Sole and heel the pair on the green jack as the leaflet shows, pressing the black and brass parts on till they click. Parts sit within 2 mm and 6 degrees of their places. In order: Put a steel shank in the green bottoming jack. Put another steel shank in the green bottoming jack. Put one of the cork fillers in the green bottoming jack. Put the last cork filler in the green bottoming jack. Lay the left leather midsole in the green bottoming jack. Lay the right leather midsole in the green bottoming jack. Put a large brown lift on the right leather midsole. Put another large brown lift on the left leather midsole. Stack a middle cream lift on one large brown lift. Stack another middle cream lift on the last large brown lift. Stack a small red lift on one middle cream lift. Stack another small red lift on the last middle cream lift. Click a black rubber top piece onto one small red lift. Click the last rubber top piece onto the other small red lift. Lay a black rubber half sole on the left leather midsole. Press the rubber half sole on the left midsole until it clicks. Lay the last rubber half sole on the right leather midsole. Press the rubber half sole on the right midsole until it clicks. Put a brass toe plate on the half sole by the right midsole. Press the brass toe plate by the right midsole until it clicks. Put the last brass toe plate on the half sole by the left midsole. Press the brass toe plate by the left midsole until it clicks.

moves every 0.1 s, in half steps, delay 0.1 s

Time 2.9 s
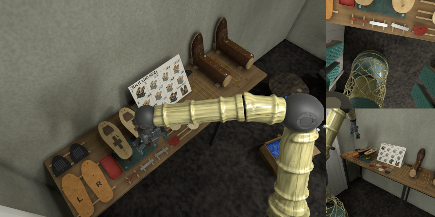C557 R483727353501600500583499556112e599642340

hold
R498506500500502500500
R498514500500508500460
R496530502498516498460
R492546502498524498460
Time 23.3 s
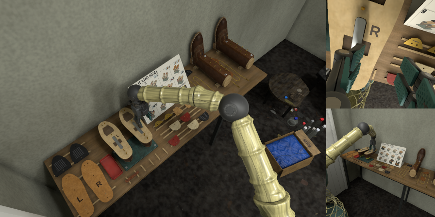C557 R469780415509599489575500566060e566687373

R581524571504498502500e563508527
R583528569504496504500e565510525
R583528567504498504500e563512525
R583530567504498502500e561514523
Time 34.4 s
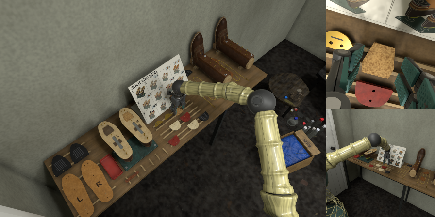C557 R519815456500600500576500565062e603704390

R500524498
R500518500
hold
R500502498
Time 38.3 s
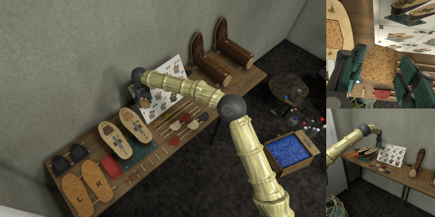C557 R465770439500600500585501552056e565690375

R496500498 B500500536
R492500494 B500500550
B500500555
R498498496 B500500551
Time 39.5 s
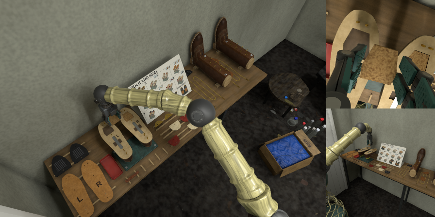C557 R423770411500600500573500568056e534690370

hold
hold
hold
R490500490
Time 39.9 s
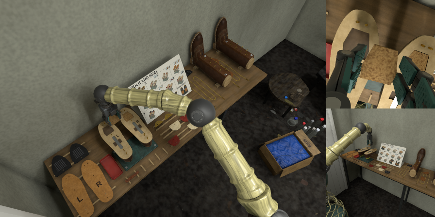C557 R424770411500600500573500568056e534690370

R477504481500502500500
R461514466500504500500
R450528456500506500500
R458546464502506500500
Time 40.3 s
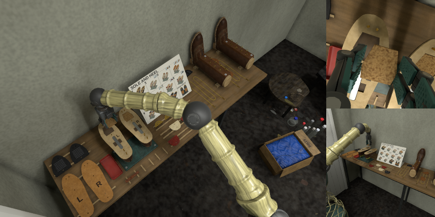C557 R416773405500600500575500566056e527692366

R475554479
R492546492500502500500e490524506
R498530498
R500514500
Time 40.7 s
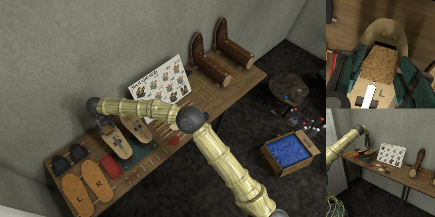C557 R413782403500600500576500565056e524697366

hold
hold
hold
R500504500
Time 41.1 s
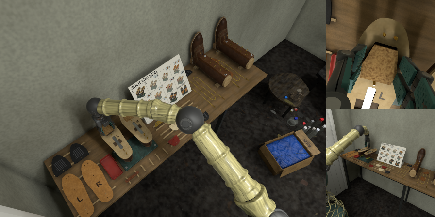C557 R413783403500600500576500565056e524697366

R500508500
R500512500
R500510500
R500508500
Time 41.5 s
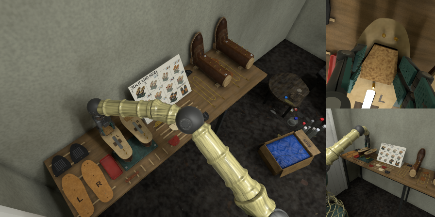C557 R413785403500600500576500565056e523698366

R500506498
hold
hold
hold
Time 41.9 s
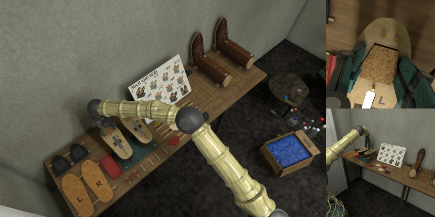C557 R413785403500600500576499565056e523698366

hold
R498502502
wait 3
R500502500500500502510
R500500500500500502507
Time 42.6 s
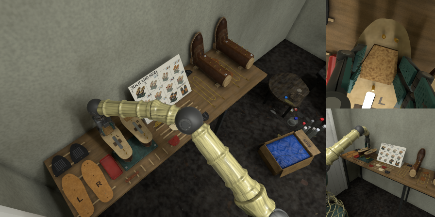C557 R413785403500600500576500565056e523698366

hold
hold
hold
hold
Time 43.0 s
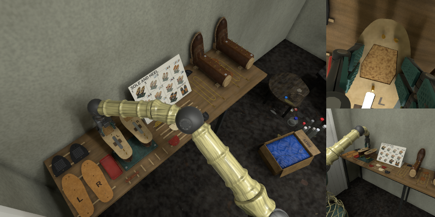C557 R413786403500600500576500565063e523698366

R500496500
R500484498
R498470494500500500540
R489460474500500500540
R478458453500500500540
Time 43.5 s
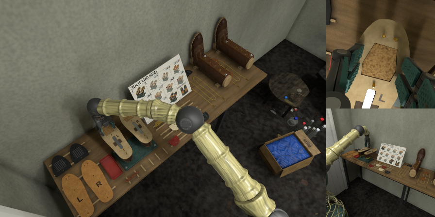C557 R412781402500600500576500565076e523696364

R465474427500500498520
R456496410e468494463
R454512400e467498465
R456518404
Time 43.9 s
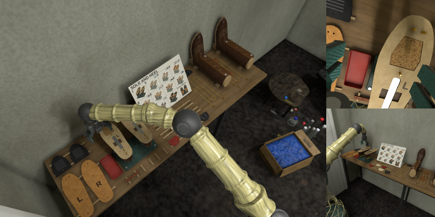C557 R404778386500600500576500565108e517693357

R458522404
R458528402
R458534406
R462540410e465518465
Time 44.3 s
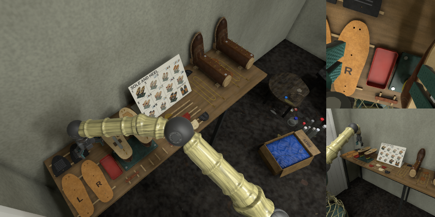C557 R395783365500600500576499565108e508694347

R466546409
R466552409
R466552411
R466550411
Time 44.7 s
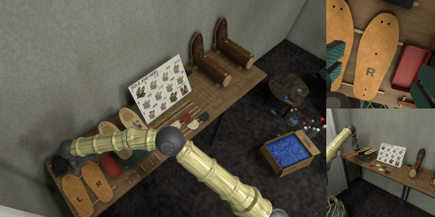C557 R388792348501600500576499565108e502697341

R468548411e462530460
R468548409498502502500
R466550413
R471552423
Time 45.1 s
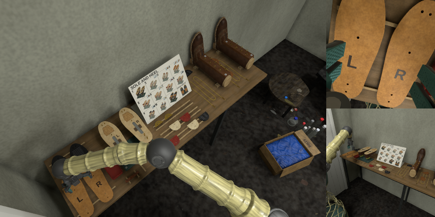C557 R380804326500600500577500564108e491705328

R480556445
R489552468
R495542486
R498526494e494520504
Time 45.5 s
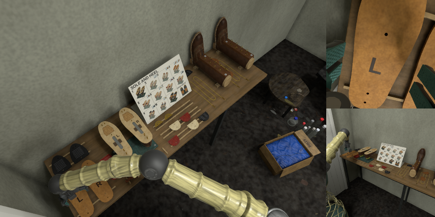C557 R376814316500600500577500564108e487711323

R500514498
hold
hold
hold
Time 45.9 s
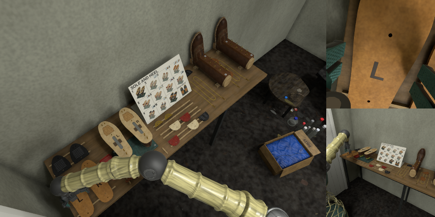C557 R376818316500600500577500564108e486714324

hold
hold
R500510502
R500522502
R500524502
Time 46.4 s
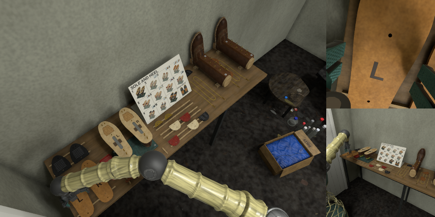C557 R376819316500600500577500564108e486714324

R500518500
hold
R500504500
R500500500500500500484
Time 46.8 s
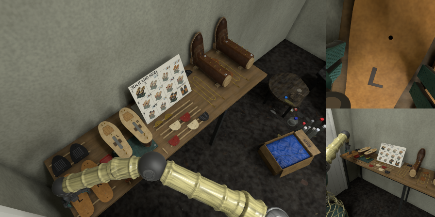C557 R376823316500600500577500564108e485716324

hold
R500500500
hold
hold
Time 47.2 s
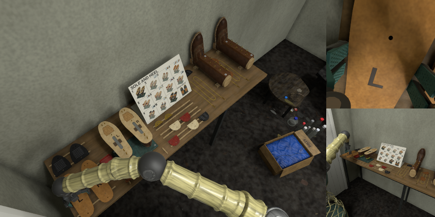C557 R376823316500600500577500564100e485717324

hold
R500484500
R502466504
R513442517
R525426533
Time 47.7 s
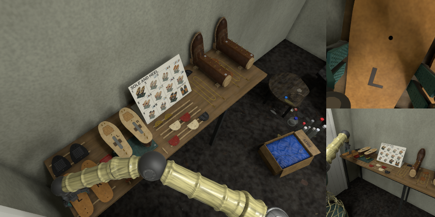C557 R376819317500600500577500564100e487712325

R540424556e544438544
R551434572e552442556
R555440580e556444556
R557440580e556448552
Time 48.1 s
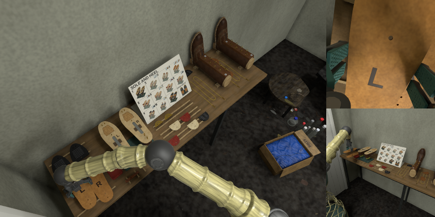C557 R385804329499600500577501564100e498698335

R557438578e558450550
R555436580e558454546
R555438580e560458546
R557440580e560462544
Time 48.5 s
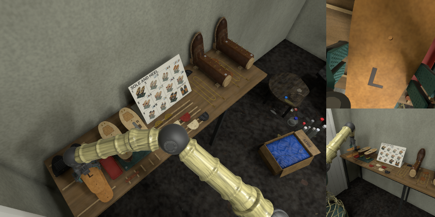C557 R397790346499600499577501564100e511688346

R557442580502500498500e560464540
R559444580
R561450581
R564458583
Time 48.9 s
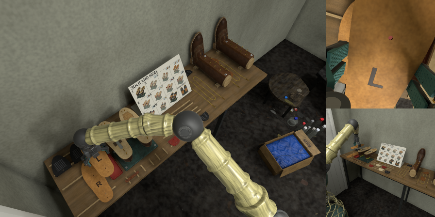C557 R410778364500600500577500564100e525680354

R566470583e564484543
R563484581e560494546
R553508566500498500500
R536526547
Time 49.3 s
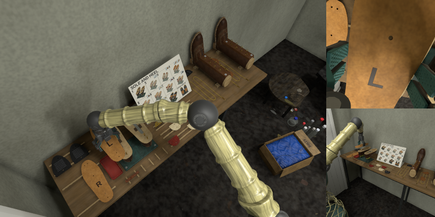C557 R424773381500600500577500564100e537678363

R517532521
R504526506
R500514500
hold
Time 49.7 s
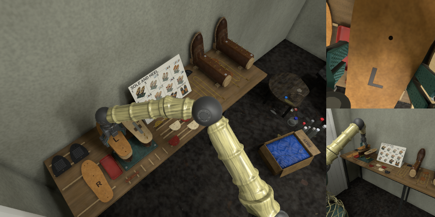C557 R427780386500600500576500565100e538680365

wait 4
R500498498
hold
hold
hold
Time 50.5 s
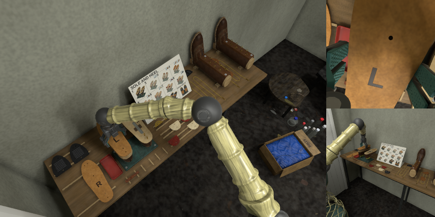C557 R427780386500600500576500565100e538680365

R500502500
R500506500
R500510500
R500512500
R500518498
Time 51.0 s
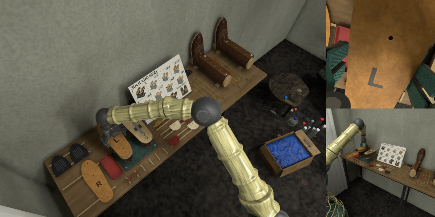C557 R427781386500600500576500565100e538680365

R500522498
R500524500
R500522500e496514508
R500516498
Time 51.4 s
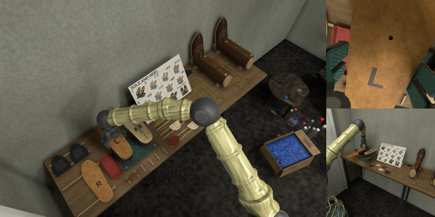C557 R427786386500600500576500565100e536683366

R500510500
hold
hold
hold
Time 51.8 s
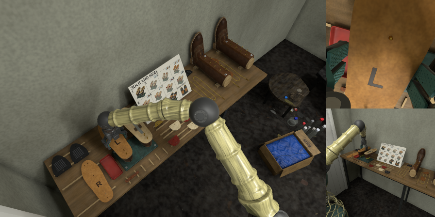C557 R427788386500600500576500565100e536684367

R500500498500500500510
R500500498500500500507
hold
R500498500
hold
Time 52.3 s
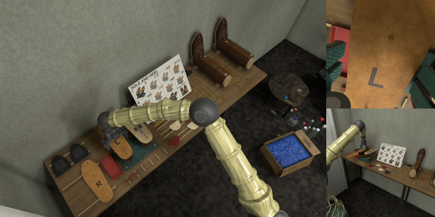C557 R427788386500600500576500565107e536684367

hold
R500490500
R500476498
R489462486
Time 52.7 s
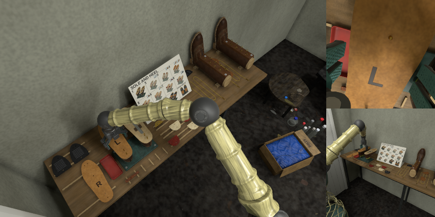C557 R427786386500600500576500565107e537683366

R472456463
R453464440e467490465
R439484421e448502460
R432506413e438510457
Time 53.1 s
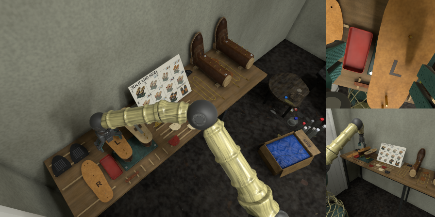C557 R418779374500600500576500565107e530681359

R434520411e436514455
R442534410e440518456
R452548414e446522460
R465566419e451526468
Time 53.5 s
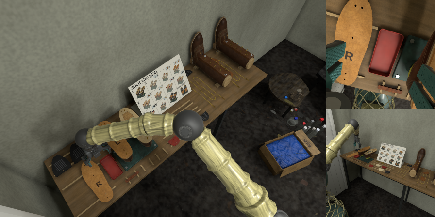C557 R407784358500600500576500565107e520683352

R473580425e455530472
R479584431e457534476
R483588437e459538478
R486582451e461538482
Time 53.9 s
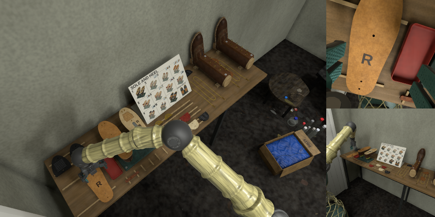C557 R401804340500600500576500565107e507692344

R491574466e469536487
R495556484e480528495
R500540494e488522501
R500520498
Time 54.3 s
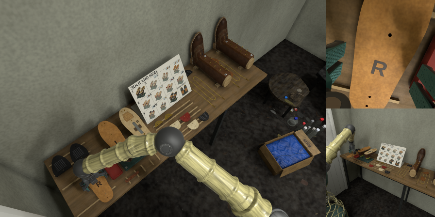C557 R399816336500600500576500565107e503697342

R500508498
hold
hold
R500512502
R500522502
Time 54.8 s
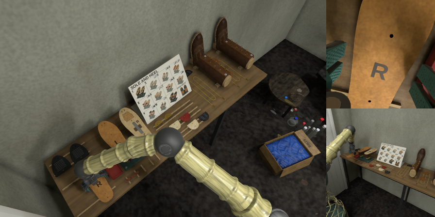C557 R399818335500600500576500565107e502699342

R500524500
R500516500
R500508500
hold
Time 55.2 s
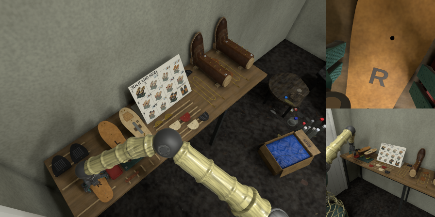C557 R399823336500600500576500565107e501702342

hold
R500500500500500500485
hold
hold
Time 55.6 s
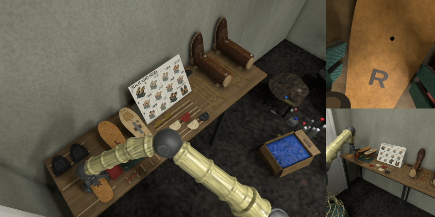C557 R399823336500600500576500565102e501702342

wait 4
R500502500
R502502500
hold
hold
R500488500
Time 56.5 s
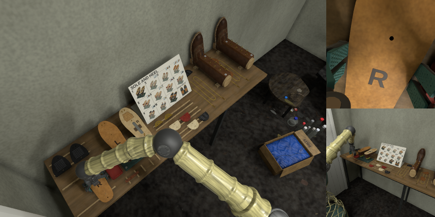C557 R399823336500600500576500565100e501701342

R500470502
R504444510
R511426522e529462513
R518416537e539460524
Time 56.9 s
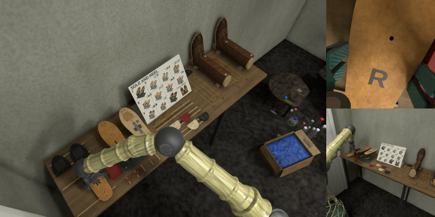C557 R400815337500600500576500565100e503698342

R520414553
R523414559
R525414561
R525416561e543468524
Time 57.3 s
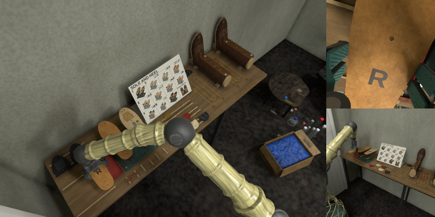C557 R405794350500600500576500565100e514686348

R525418561e543472524
R533424565e545472524
R543432566e551470526
R555450570e557474532
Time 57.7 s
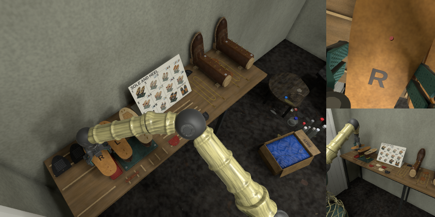C557 R412778364500600500576500565100e525680354

R565468571e562478537
R571484575e564484539
R573490577e564486539
R573496575e564492539
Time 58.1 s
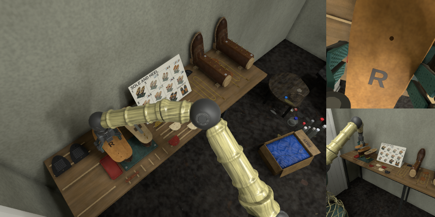C557 R427773380500600499576501565100e539676362

R573496575e564494537
R573496575e563496533
R573494575e561498531
R571496573e559500532
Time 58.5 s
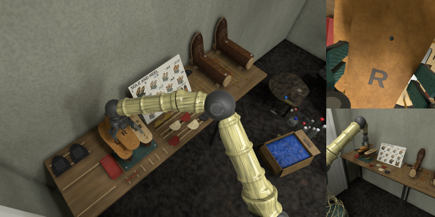C557 R443773396500600499576501565100e553675370

R565502569e553504530
R548516552e537508522
R531530535e519514517
R515532515e507512512
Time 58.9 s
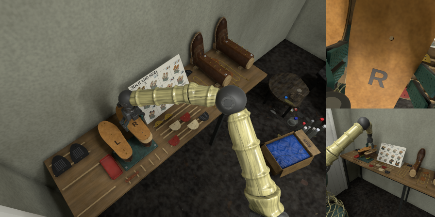C557 R454776408500600499576501565100e562677376

R504524504e498508506
R500512498502500500500e498504502
hold
hold
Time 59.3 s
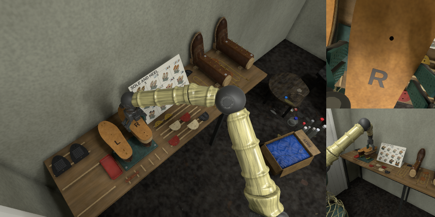C557 R455780409500600500576500565100e562678377

hold
hold
hold
R500496498
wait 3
